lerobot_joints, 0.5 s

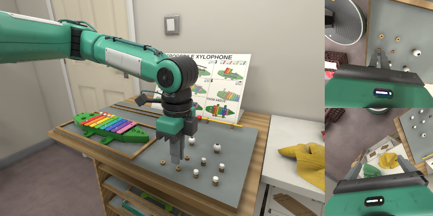R joints 101 37 -85 100 -79 100 -110, 577 -154 281, 0 0 -100, 10 100 0, 110. L joints 88 43 -102 122 81 -79 7, 462 156 58, 0 0 -100, 96 29 0, 11. Torso joints 637. Base. Camera 197 -109 336, 60 71 -36, 76 -65 -4
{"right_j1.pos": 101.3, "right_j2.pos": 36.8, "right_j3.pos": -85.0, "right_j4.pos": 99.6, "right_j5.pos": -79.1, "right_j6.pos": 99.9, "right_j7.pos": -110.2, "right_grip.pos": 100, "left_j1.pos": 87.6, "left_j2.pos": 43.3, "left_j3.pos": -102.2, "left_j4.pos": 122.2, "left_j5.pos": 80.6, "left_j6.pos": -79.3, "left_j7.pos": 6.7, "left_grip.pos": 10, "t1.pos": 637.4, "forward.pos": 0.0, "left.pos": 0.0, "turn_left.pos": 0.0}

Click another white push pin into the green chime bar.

{"right_j1.pos": 101.1, "right_j2.pos": 36.8, "right_j3.pos": -85.1, "right_j4.pos": 99.7, "right_j5.pos": -79.3, "right_j6.pos": 99.7, "right_j7.pos": -110.2, "right_grip.pos": 100, "left_j1.pos": 91.6, "left_j2.pos": 58.1, "left_j3.pos": -101.0, "left_j4.pos": 125.5, "left_j5.pos": 84.7, "left_j6.pos": -81.6, "left_j7.pos": -5.6, "left_grip.pos": 0, "t1.pos": 640.0, "forward.pos": 0.0, "left.pos": 0.0, "turn_left.pos": 0.0}
